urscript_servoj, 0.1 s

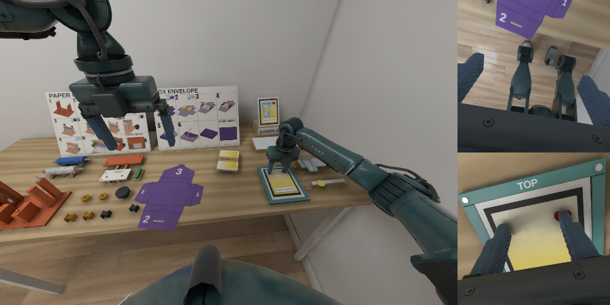R joints 57 39 -55 81 -118 96 33, 531 -263 28, 2 0 -100, 0 -100 0, 57. L joints 135 37 -110 107 -55 89 -117, 391 143 314, 0 0 -100, 0 -100 0, 110. Torso joints 404. Base. Camera 113 -9 501, 76 -9 -64, -11 -99 0
servoj([0.9870, 0.6763, -0.9675, 1.4114, -2.0531, 1.6721, 0.5708]) # right
rq_move(123) # right
servoj([2.3475, 0.6491, -1.9263, 1.8600, -0.9550, 1.5544, -2.0478]) # left
rq_move(0) # left
set_torso([0.404])
set_base([0.000, 0.000, 0.0000])

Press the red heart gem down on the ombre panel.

servoj([0.9960, 0.6852, -0.9593, 1.4230, -2.0363, 1.6861, 0.5698]) # right
servoj([2.3492, 0.6503, -1.9253, 1.8606, -0.9538, 1.5558, -2.0475]) # left
set_base([0.000, 0.000, -0.0001])
